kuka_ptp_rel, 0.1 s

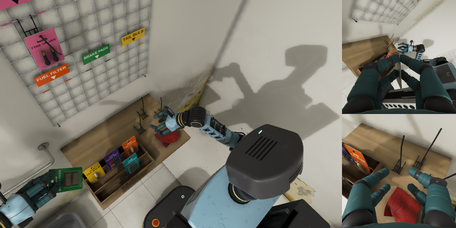R joints 6 21 -24 135 22 -84 100, 453 -78 909, 59 38 -71, 51 -86 -4, 36, tips 19 -26 132, 19 26 131, -19 26 131, -19 -27 131. L joints 10 67 22 90 135 -97 79, 424 363 1129, 22 -92 -34, -57 -40 72, 0, tips 19 6 130, 19 -6 130, -19 -6 130, -19 6 130. Torso joints 666. Base. Camera 148 285 1818, 29 -42 -86, -66 -73 14

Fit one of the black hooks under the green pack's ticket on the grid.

R: PTP_REL {A1 0.78, A2 -1.08, A3 -0.89, A4 -2.53, A5 -1.56, A6 1.44, A7 0.46}
R: GRIP(35.9)
L: PTP_REL {A1 -0.03, A2 -0.01, A3 0.04, A4 0.05, A5 -0.01, A6 0.01, A7 0.03}
